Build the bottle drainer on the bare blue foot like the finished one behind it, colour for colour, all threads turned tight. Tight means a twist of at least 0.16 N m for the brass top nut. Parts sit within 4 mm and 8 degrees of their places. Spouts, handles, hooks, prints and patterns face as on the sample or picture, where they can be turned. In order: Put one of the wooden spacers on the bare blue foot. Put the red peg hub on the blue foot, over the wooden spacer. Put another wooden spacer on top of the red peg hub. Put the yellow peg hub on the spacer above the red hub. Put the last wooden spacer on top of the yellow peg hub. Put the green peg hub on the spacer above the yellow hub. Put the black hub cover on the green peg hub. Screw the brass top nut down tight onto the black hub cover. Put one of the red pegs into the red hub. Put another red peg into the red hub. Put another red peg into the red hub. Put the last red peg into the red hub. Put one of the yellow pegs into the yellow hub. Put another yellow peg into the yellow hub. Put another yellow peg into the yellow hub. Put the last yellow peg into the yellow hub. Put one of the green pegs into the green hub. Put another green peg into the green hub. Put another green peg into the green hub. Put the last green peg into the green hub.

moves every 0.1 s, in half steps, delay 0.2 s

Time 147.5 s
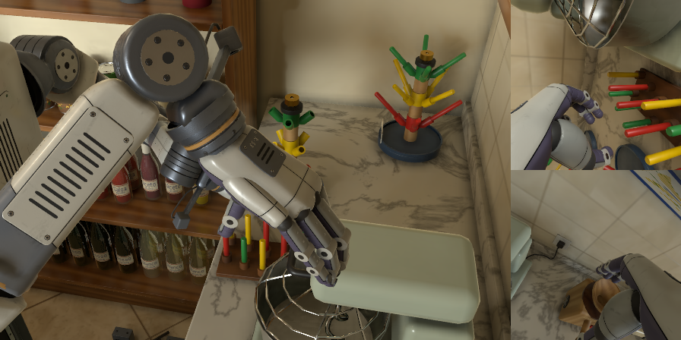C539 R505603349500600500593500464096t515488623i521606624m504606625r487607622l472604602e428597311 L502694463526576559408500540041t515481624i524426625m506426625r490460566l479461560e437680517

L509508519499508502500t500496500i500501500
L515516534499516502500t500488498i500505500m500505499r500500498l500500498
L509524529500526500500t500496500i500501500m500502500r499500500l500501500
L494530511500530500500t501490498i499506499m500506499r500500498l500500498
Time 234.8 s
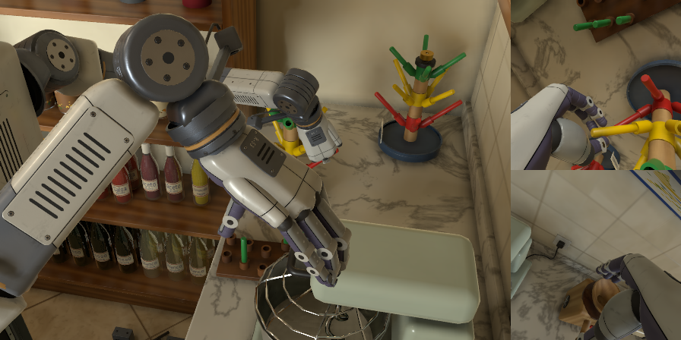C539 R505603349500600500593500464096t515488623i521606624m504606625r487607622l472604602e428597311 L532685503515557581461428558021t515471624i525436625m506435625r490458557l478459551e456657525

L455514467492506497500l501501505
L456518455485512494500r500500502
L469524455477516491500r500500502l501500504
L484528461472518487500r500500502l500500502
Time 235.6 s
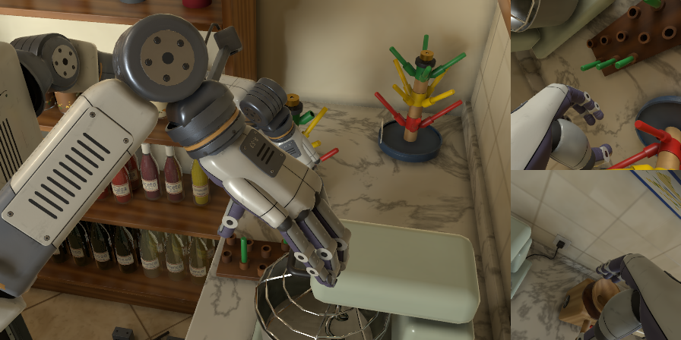C539 R505603349500600500593500464096t515488623i521606624m504606625r487607622l472604602e428597311 L522693488533571562465448578035t515478624i524428625m506428625r490460564l479461559e443660533

L491530461471520486500
L492532464471520486500
L492534464471520486500e452524504
L493534465471518486500
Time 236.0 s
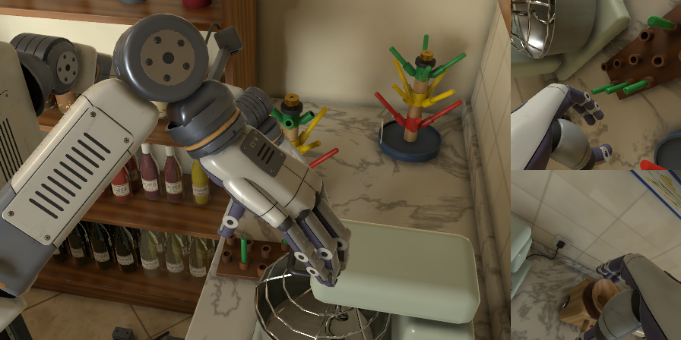C539 R505603349500600500593500464096t515488623i521606624m504606625r487607622l472604602e428597311 L521700479548578541473469591035t515478624i524428625m506428625r490460566l479461559e433663536

L493532465472518487500
L495530466474518488500
L496524472478514489500
L496518482483510493500
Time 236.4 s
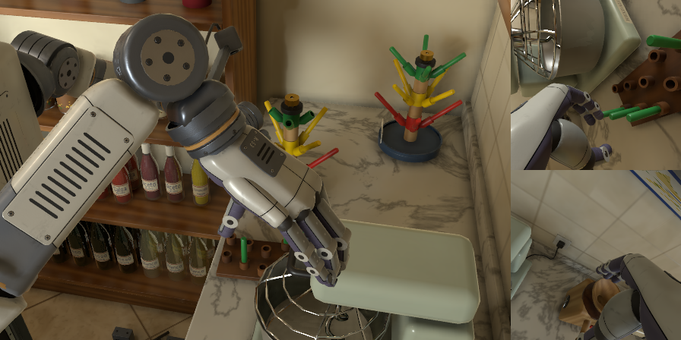C539 R505603349500600500593500464096t515488623i521606624m504606625r487607622l472604602e428597311 L520706471559578518483490598035t515478624i524428625m506428625r490460566l479461559e426667536

L499510492
hold
hold
L500500500500500500500
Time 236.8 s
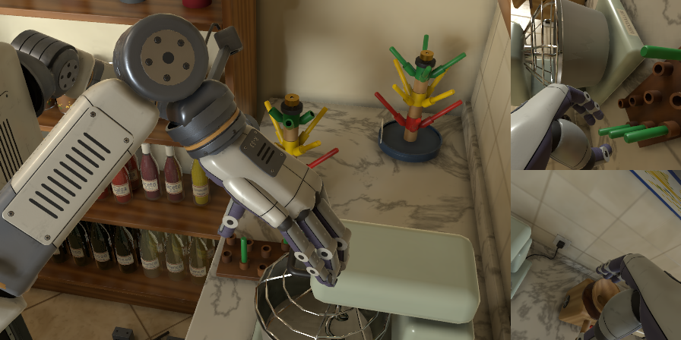C539 R505603349500600500593500464096t515488623i521606624m504606625r487607622l472604602e428597311 L520709467564577507489500599035t515478624i524428625m506428625r490460566l479461559e424667536

L500502500t500496500i500504500m500504500
L507518500
L516536502t500496500i500504500m500504500
L519542501t500496500i500504500m500505500
L519536501i500504500
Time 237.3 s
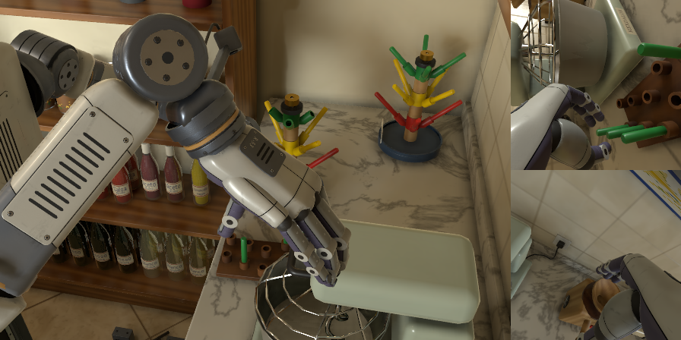C539 R505603349500600500593500464096t515488623i521606624m504606625r487607622l472604602e428597311 L522713468564577507489500599027t515474624i524432625m506432625r490460566l479461559e425668535

L512524501t500496500i500504500m500504500
L507512500t500499500i500501500m500501500
Lt500495499i500502499m500503499r500500499l500500499
Lt500499500i500501500m500501500r500501500l501500500
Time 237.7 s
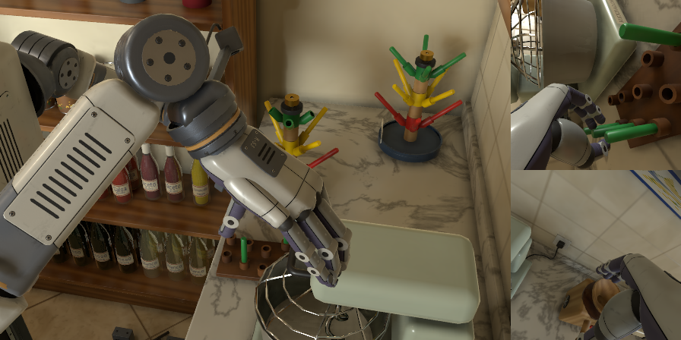C539 R505603349500600500593500464096t515488623i521606624m504606625r487607622l472604602e428597311 L524718468564577507489500599019t515471624i524436625m506437625r490460566l479461559e426670533

Lt500495499i500503500m500502500r500500499l500500499
Lt500502501i500498501m500499501r500500501l500500501
Lt500497500i500501500m500502500r500499500l500499500
Li500504500m500505500r500500501l500500501
Lt500496500
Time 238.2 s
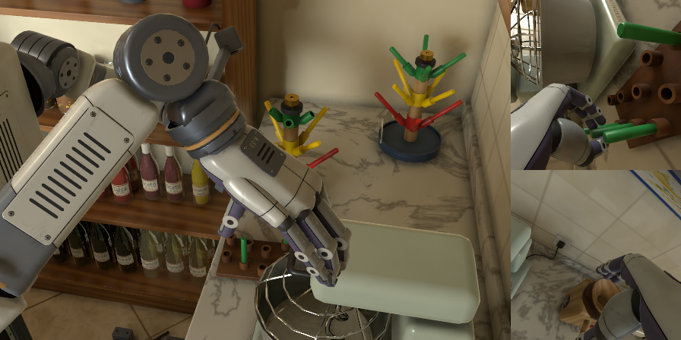C539 R505603349500600500593500464096t515488623i521606624m504606625r487607622l472604602e428597311 L524718468564577507489500599016t515468624i524437625m506438625r490460566l479461559e426670533

Lt499497500i500505500m500505500
Lt499501500i500505500m500502500
Li500503500m500499500
Lt500495499i500501499m500502499r500500499l501500499
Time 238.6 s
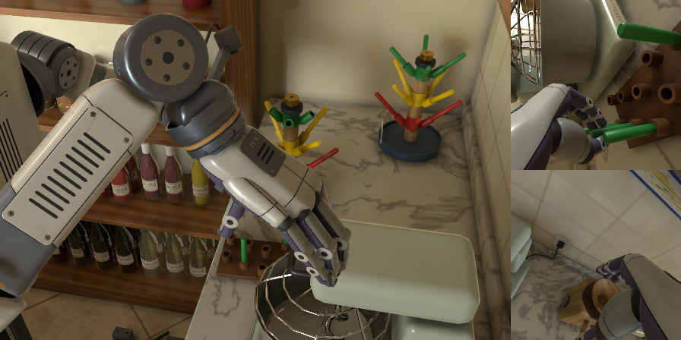C539 R505603349500600500593500464096t515488623i521606624m504606625r487607622l472604602e428597311 L524718468564577507489500599009t515467625i524442626m506443626r490460566l478461560e426670533

Lt501489497i499501499m500504498r500500497l501500497
L500498500t501491498m500503499
L500478500i499503499m500504499r500500497l501500497
L499454502m499504498r500500497l501500497
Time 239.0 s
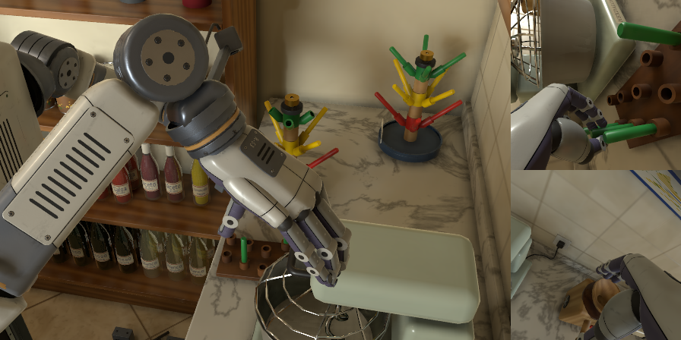C539 R505603349500600500593500464096t515488623i521606624m504606625r487607622l472604602e428597311 L524718468564577507489500599007t515465624i524442625m507443625r490460564l479461558e426670533

L496426505500500497500t501493498r500500497e499476519
L489412514499500494500r500500497l500500498e489466529
L475410537498500486500t501492498i499504499r500500497l500500498e462450544
L460418560495502479500i499504498l500499498e429444552
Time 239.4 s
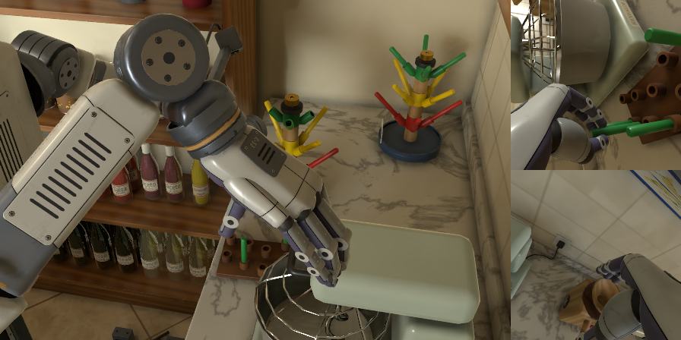C539 R505603349500600500593500464096t515488623i521606624m504606625r487607622l472604602e428597311 L524705469565576507489501599007t515465624i523442625m506443625r490460560l479461555e426665537

L452422572493502475500t501490497i499505498m500504498r500499498l500499498e404452546
L451424576495502474500m500505498e393470527
L453424577496502472500i499506498r499499498l500499499e387490508
L452426579496502472500t500490497r499499499e383508490
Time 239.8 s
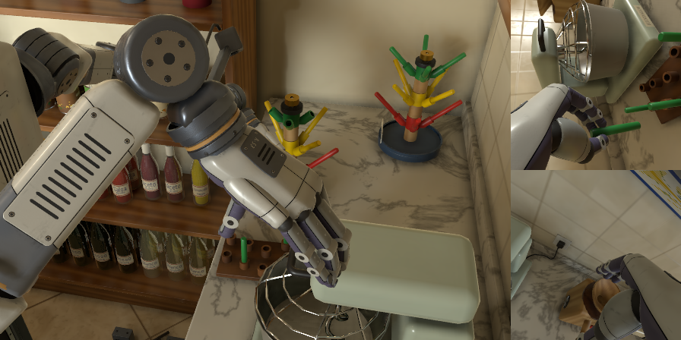C539 R505603349500600500593500464096t515488623i521606624m504606625r487607622l472604602e428597311 L515688482576565503491506599007t516464624i523442625m506443625r491460558l479460552e408656546

L449432582495502474500
L449436586493502472500r500498499l500499499
L446442590494500471500
L444450593494500471500
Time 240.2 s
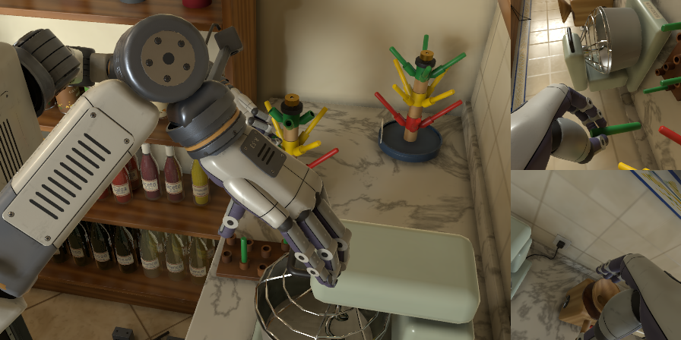C539 R505603349500600500593500464096t515488623i521606624m504606625r487607622l472604602e428597311 L505673498587549499495511599006t515464624i523443625m506443625r490458557l478459551e386660541

L443456594496502472500
L444460593495502474500e459540445
L444466593495502474500e472532454
L450472588493502475500e486528465
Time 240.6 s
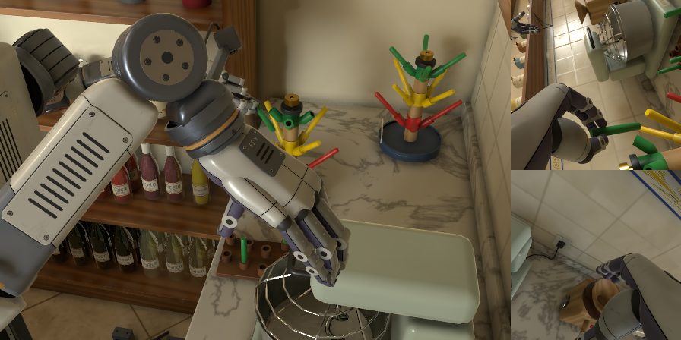C539 R505603349500600500593500464096t515488623i521606624m504606625r487607622l472604602e428597311 L494662516595531497498515599006t515464624i523443625m506443625r490457556l478458551e373670529

L475492564494500481500e504524478
L501510536497500488500
L509516514
hold
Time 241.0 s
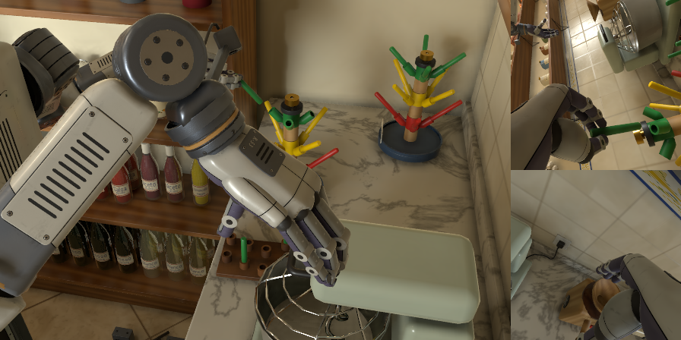C539 R505603349500600500593500464096t515488623i521606624m504606625r487607622l472604602e428597311 L488659530598518495502518598006t515464624i523443625m506443625r490457556l478458551e373674524

hold
hold
hold
hold
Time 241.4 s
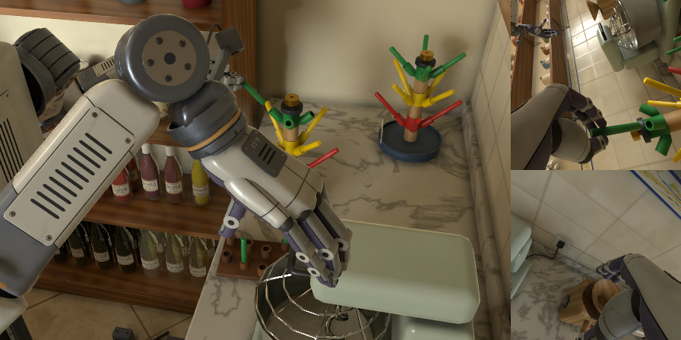C539 R505603349500600500593500464096t515488623i521606624m504606625r487607622l472604602e428597311 L489660530598517495502518598006t515464624i523443625m506443625r490457556l478458551e373675524

L512512497501498498500
L522522494
L522520494501498498500
L512512497
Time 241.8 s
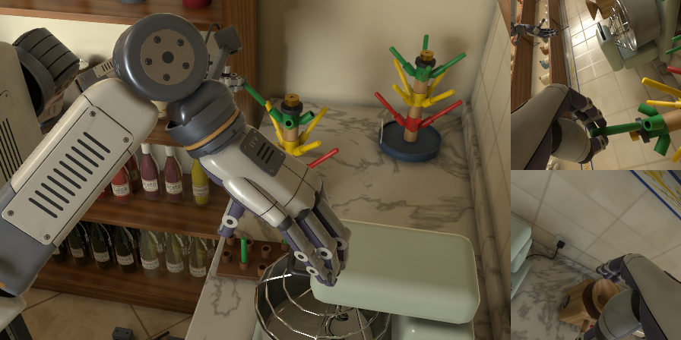C539 R505603349500600500593500464096t515488623i521606624m504606625r487607622l472604602e428597311 L491662530599517496501518598006t515464624i523443625m506443625r490457556l478458551e374676523

L507508498
L506508499
L508508499
L511510498
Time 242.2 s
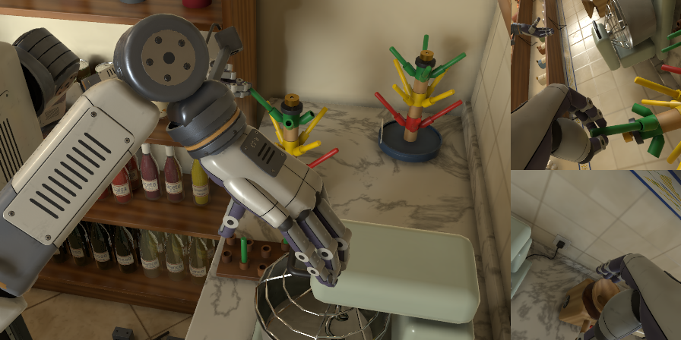C539 R505603349500600500593500464096t515488623i521606624m504606625r487607622l472604602e428597311 L493664529599516496501517598006t515464624i523443625m506443625r490457556l478458551e376677523

hold
hold
hold
L506504499t501484495i499507498m500508497
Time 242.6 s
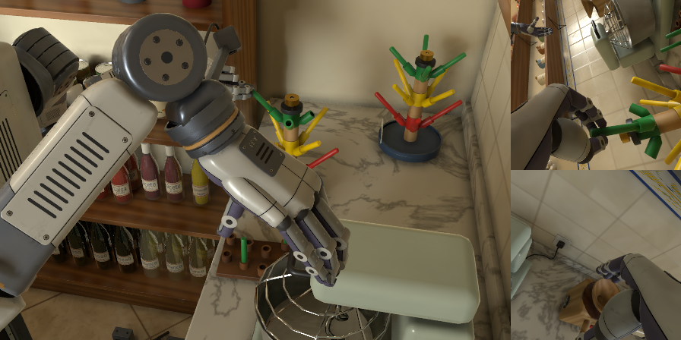C539 R505603349500600500593500464096t515488623i521606624m504606625r487607622l472604602e428597311 L494665529599516496501517598006t515464624i523443625m506443625r490457556l478458551e377678523

L508508499t502482493i499509497m500509496
L514514498t502481493m500510496
L520518497
L525524496m499510495e512504504
L528526499
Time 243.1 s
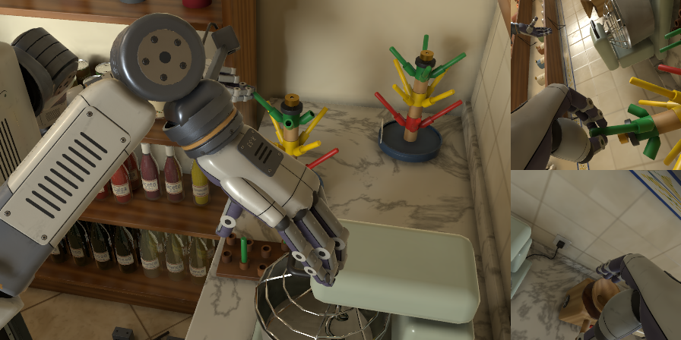C539 R505603349500600500593500464096t515488623i521606624m504606625r487607622l472604602e428597311 L495667528599516496501517598005t515464624i524443625m507444625r490457556l478458551e378679522

L523520499
hold
L503504502
L499498502
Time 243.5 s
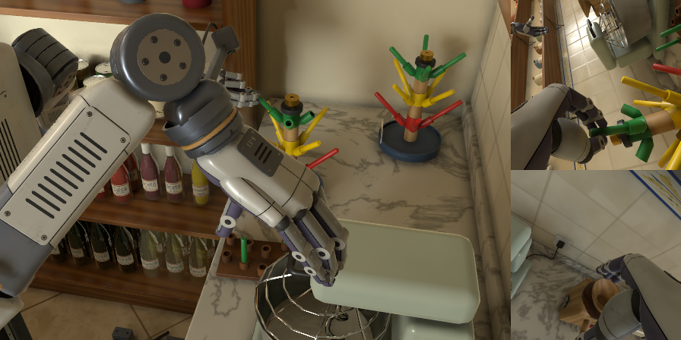C539 R505603349500600500593500464096t515488623i521606624m504606625r487607622l472604602e428597311 L498669528599516496501517598005t514464624i524444625m506444625r490457556l478458551e380679523

L500498503
hold
hold
hold
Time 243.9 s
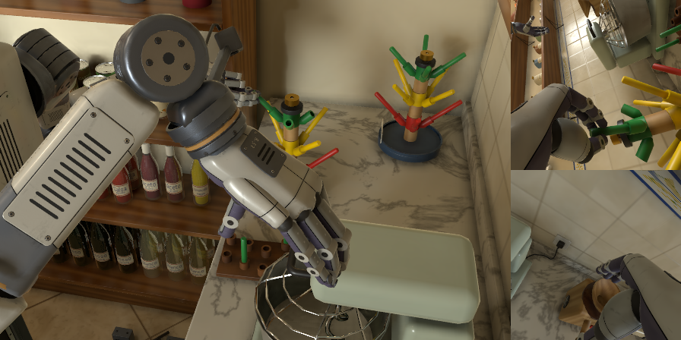C539 R506603349500600500593500464096t515488623i521606624m504606625r487607622l472604602e428597311 L497669528599516496501517598005t515464624i524443625m506444625r490457556l478458551e379679523

Lt502486495i498507498m499507497
Lt501495499i499502499m500503499
L500498500t500501500i500499500m500499500
L497498500t500503500i500497500m500497500
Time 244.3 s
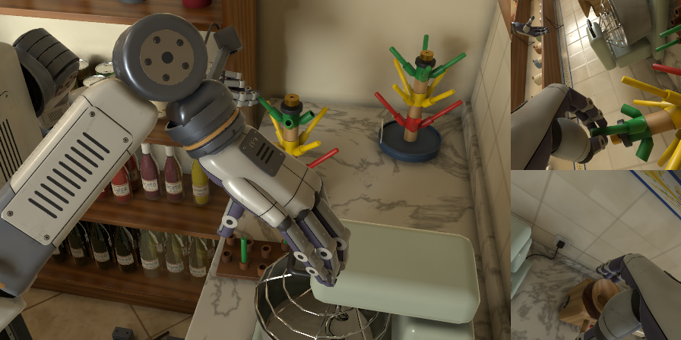C539 R505603349500600500593500464096t515488623i521606624m504606625r487607622l472604602e428597311 L497669528599516496501517598006t515464624i524443625m506443625r490457556l478458551e379679523

L494496501t500505500i500495500m500495500
L493498500t500514500i501485500m500486500r500501502l500501504
L485514496t500512500i500488500r500502506l500501503
L476534489t500508500r500501504l501502506
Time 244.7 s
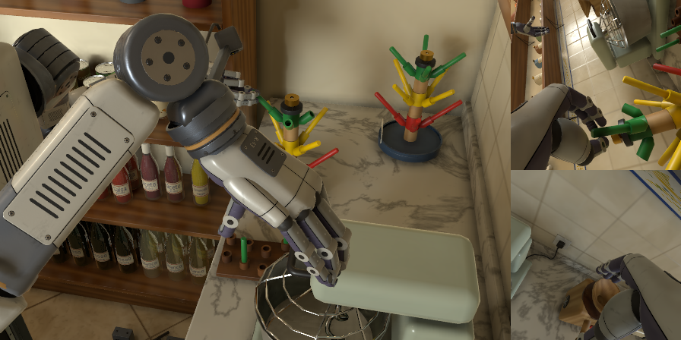C539 R505603349500600500593500464096t515488623i521606624m504606625r487607622l472604602e428597311 L496668528599516496501517598019t515471624i524436625m506437625r490458557l478459552e379679523

L467550468502500507500t500502500r500501503l500501503e461506469
L467558441504500515500r500500502l500500503e451498469
L476558418505498521500l500500502e451490476
L487554406505498524500r500500502e461488486
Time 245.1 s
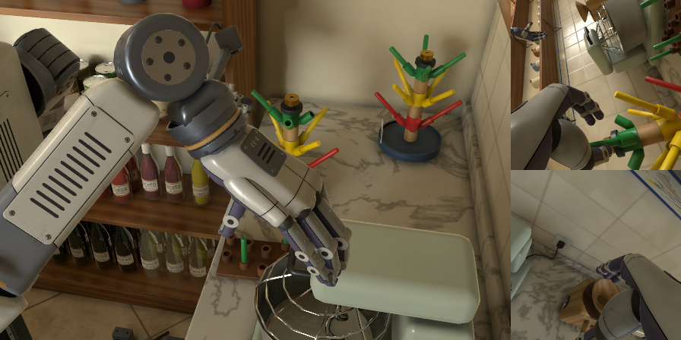C539 R505603349500600500593500464096t515488623i521606624m504606625r487607622l472604602e428597311 L491678522598521497500516599036t515479624i524428625m506428625r490459562l478460557e372680517

L498550402507498525500r500500502e474484501
L508552402507498528500r500500502l501500501
L522552407507496528500r500500502
L532554409506496529500
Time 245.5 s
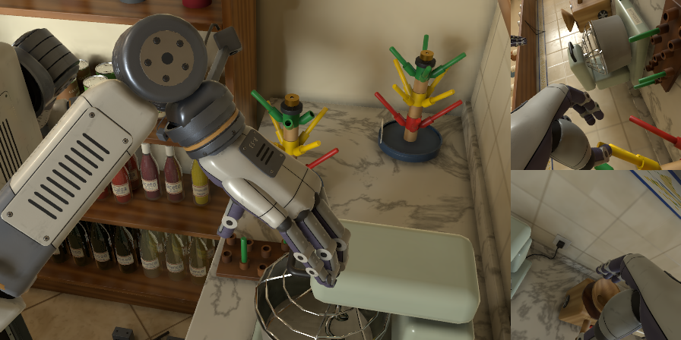C539 R505603349500600500593500464096t515488623i521606624m504606625r487607622l472604602e428597311 L490689503593538500495511599036t515478624i524428625m506428625r490459564l478460558e366677516

L546552414505498526500l500500501
L556552417505498526500e592526521
L563550425505498526500e602544496
L563546432507498525500e600548479
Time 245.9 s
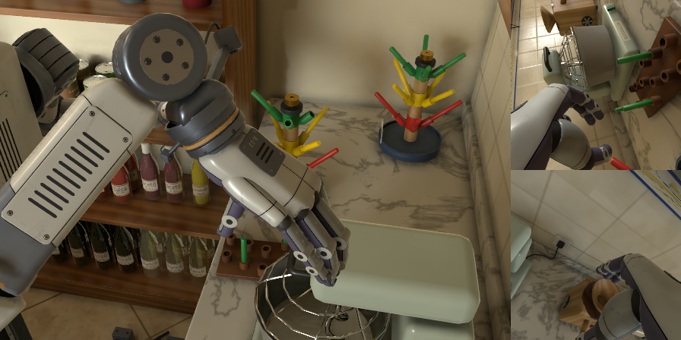C539 R505603349500600500593500464096t515488623i521606624m504606625r487607622l472604602e428597311 L498701485584555504491505599036t515478624i524428625m506428625r490459565l479461560e379678523

L552538446505498521500
L537526460504498515500
L517514480
L505504494500500503500
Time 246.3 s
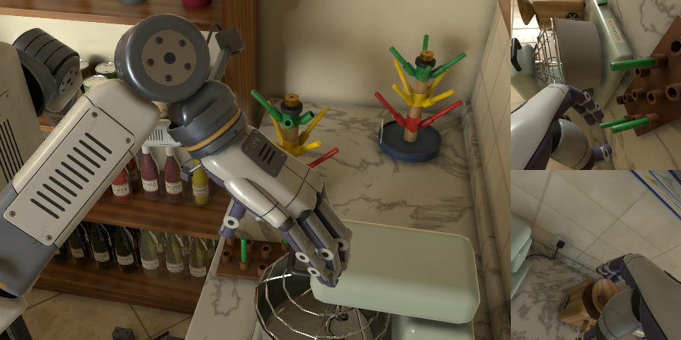C539 R506603349500600500593500464096t515488623i521606624m504606625r487607622l472604602e428597311 L509709473575566508489500599036t515478624i524428625m506428625r490459565l479461560e396686519

hold
hold
L510518503t500495500i500505500m500505500
L520536503
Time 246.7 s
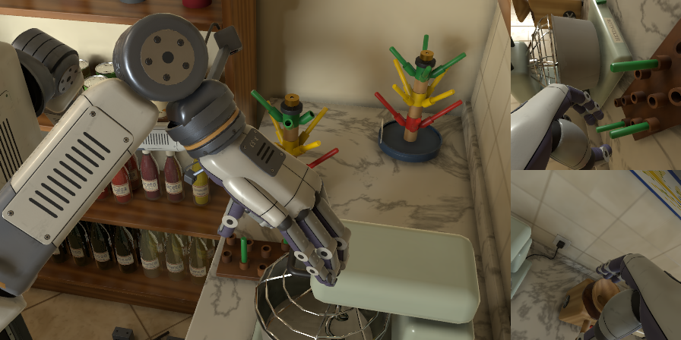C539 R505603349500600500593500464096t515488623i521606624m504606625r487607622l472604602e428597311 L509710472574567508489500599035t515478624i524428625m506428625r490459565l479461560e397687518

L523542502t500495500i500505500m500505500
L520534503t500495500i500505500m500506500
L513522502t500496500i500504500
L506510502t500497499i500501499m500502499
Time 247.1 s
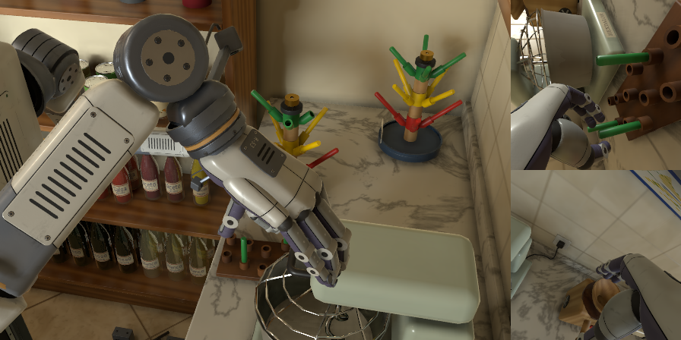C539 R505603349500600500593500464096t515488623i521606624m504606625r487607622l472604602e428597311 L513717473574567508489500599023t515473624i524434625m506434626r490459565l479461560e400688517

L502504501t501492498i499504499m500504498r500500498l500500498
L500502500t500499500i500501500m500501500r500501500l500501500
Lt500496499i500503500m500503500r500500499l500500499
Lt500494498i500503499m500504499r500500497l501500497
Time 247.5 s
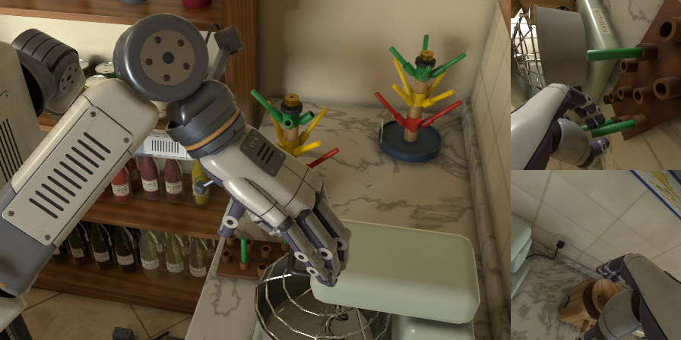C539 R505603349500600500593500464096t515488623i521606624m504606625r487607622l472604602e428597311 L514719473574567508489500599013t516466623i523438625m506439624r490459564l478461559e401688517

Lt500498501i500503501m500504501r500500501l500500501
Lt500505502i500502501m500501501
Lt500502501i500498501m500499500l500500502
Lt500496498i500499499m500501498r500500499l501500499
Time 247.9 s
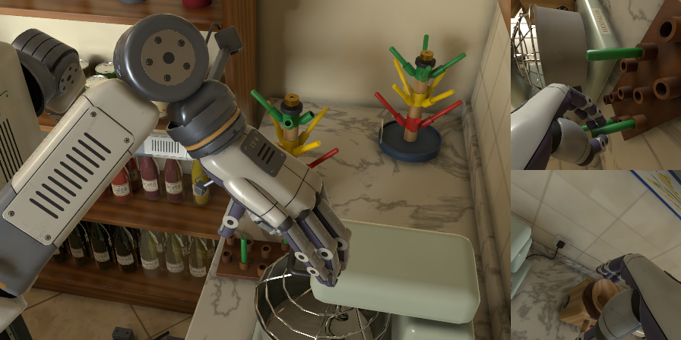C539 R505603349500600500593500464096t515488623i521606624m504606625r487607622l472604602e428597311 L514718473574567508489500599011t515466624i524440626m506441626r490460565l478461559e401688517

Lt501487496i499505498m500507497r500500497l501500497
hold
L500498500i499506499r500500497l501500497
L500480500r500500497
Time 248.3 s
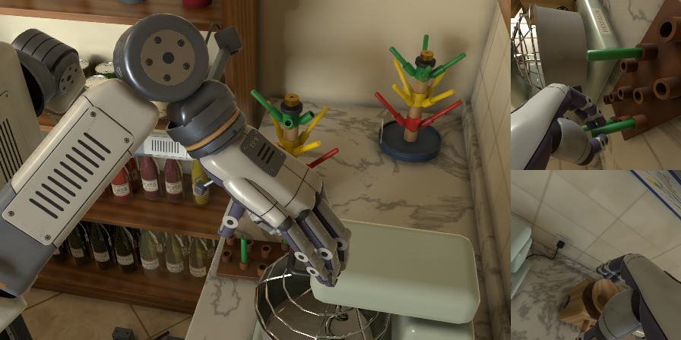C539 R505603349500600500593500464096t515488623i521606624m504606625r487607622l472604602e428597311 L514719473574567508489500599007t516464623i523441625m507442624r490460563l479461557e401688517

L500456500l501499498e506500502
L502430501502498501500m499505498r500500497l500500498e514498505
L503412502502496504500l500500498e526494509
L511402506507488510500e548492508
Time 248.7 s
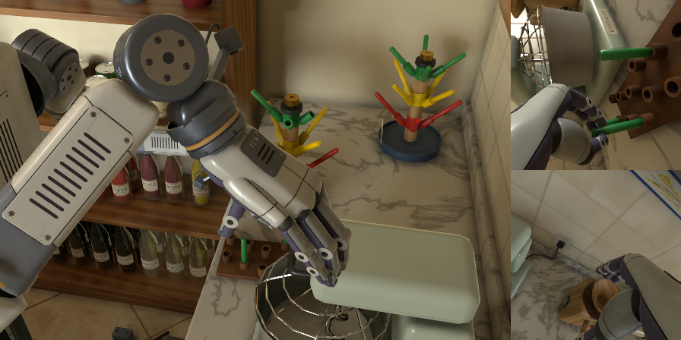C539 R505603349500600500593500464096t515488623i521606624m504606625r487607622l472604602e428597311 L514711473574567508489500599007t516464623i523441625m507443625r490460560l479460554e402688518

L517402510511478516500r500499498l500499498e575492506
L523402517513472520500e595486506
L523404517515470521500e610474509
L523404517515470521500r499499499l500499499e620460506
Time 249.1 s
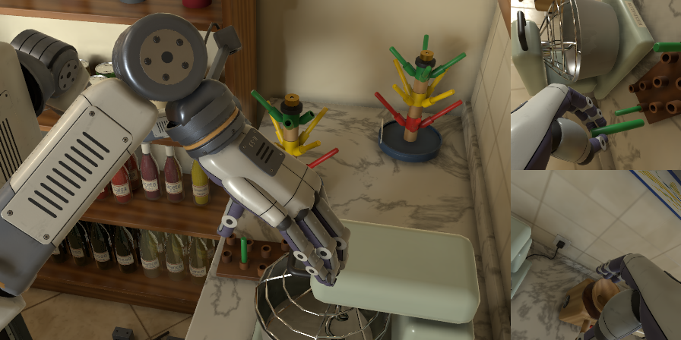C539 R505603349500600500593500464096t515488623i521606624m504606625r487607622l472604602e428597311 L517691476565573522476492597007t516464623i523441625m506443625r491459558l479460552e416686520

L523406517516470522500e624450504
L526412522516470522500
L529418524515470521500r500498499l500499499
L535428531513470522500e597416510
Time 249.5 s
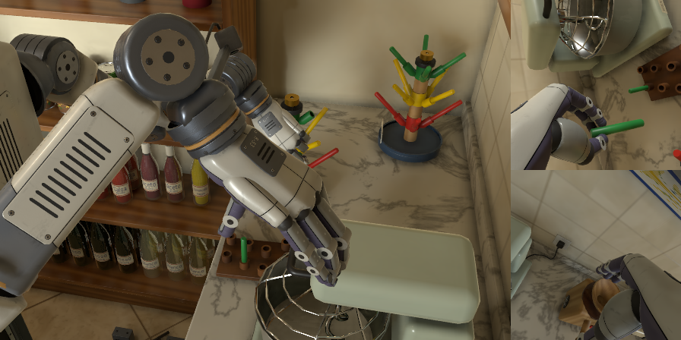C539 R505603349500600500593500464096t515488623i521606624m504606625r487607622l472604602e428597311 L521672480547578542459477588007t516464623i523441625m506443625r490459557l478459551e440676521

L538440536513470522500e582402521
L545454546515470521500e565402523
L551466552515472521500e555410513
L558478560515472521500e548418506
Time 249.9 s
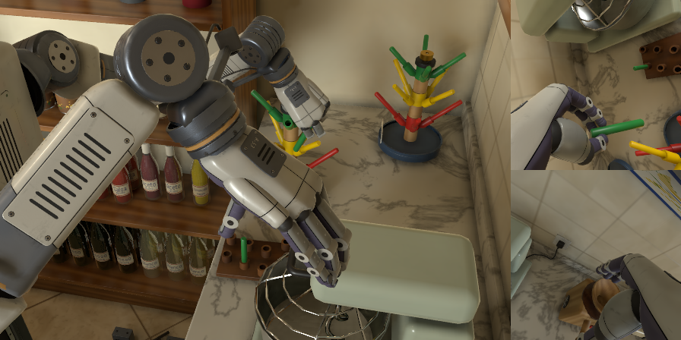C539 R505603349500600500593500464096t515488623i521606624m504606625r487607622l472604602e428597311 L528659488524578558446461574007t516464623i523441625m506443625r490457556l478458551e458657523

L562488564515470521500e547438487
L568496570515470521500e549458467
L570500570513472520500
L569502571514474518500
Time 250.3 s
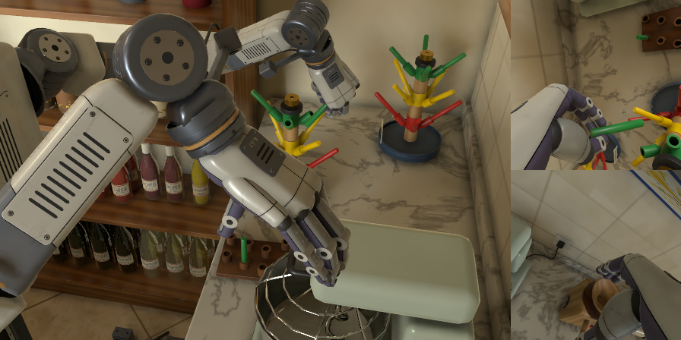C539 R505603349500600500593500464096t515488623i521606624m504606625r487607622l472604602e428597311 L539656502498573568439445557007t516464623i523441625m506443625r490457556l478458551e468644521

L560506564514476518500
L530516547510484513500
L501524528506492505500
L490520513504498501500t500491497
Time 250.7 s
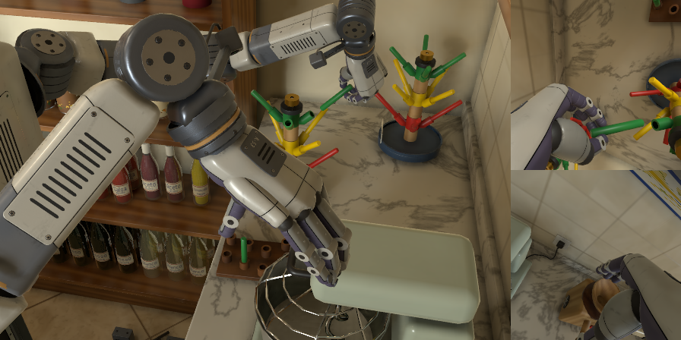C539 R506603349500600500593500464096t515488623i521606624m504606625r487607622l472604602e428597311 L549657515476565572438433541007t516464623i523441625m506443625r490457556l478458551e476637512

hold
hold
hold
hold
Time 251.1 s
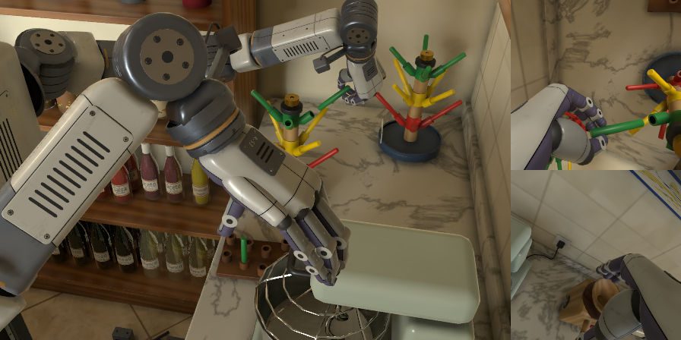C539 R505603349500600500593500464096t515488623i521606624m504606625r487607622l472604602e428597311 L548659517475564573438432539007t515464623i523441625m506443625r490457556l478458551e475639513

hold
L487512500501502498500
L476522502504504498500
L478520503
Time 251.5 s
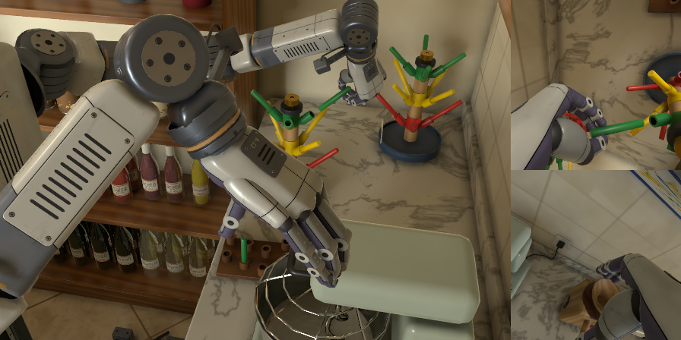C539 R505603349500600500593500464096t515488623i521606624m504606625r487607622l472604602e428597311 L548660517476564573438432539007t515464623i523441625m506443625r490457556l478458551e474640514

L489512502
L494508501
L494508501
L492508501
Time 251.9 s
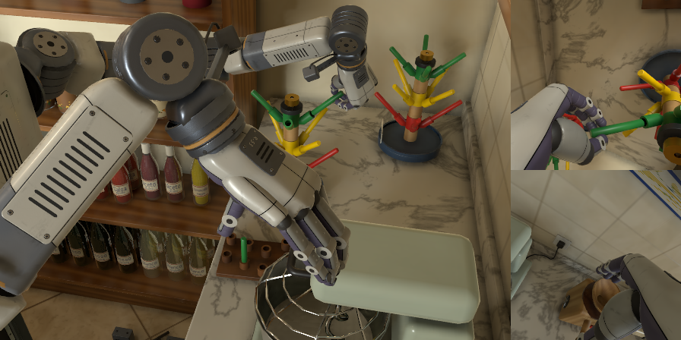C539 R505603349500600500593500464096t515488623i521606624m504606625r487607622l472604602e428597311 L544663518477563574438432539007t515464623i523441625m506443625r490457556l478458551e471642518

L490510503
hold
L496504502
hold
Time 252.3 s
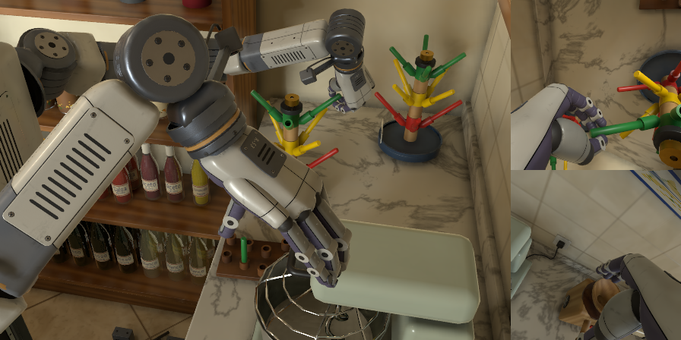C539 R505603349500600500593500464096t515488623i521606624m504606625r487607622l472604602e428597311 L543665518478563574438432539007t514464623i523442625m506443625r490457556l478458551e470643519

hold
L496504502t501489497i499506498m500506498
L492508504t502484495i499508497m500509497
L488512506t502483494m500509496
L482518507i499508497
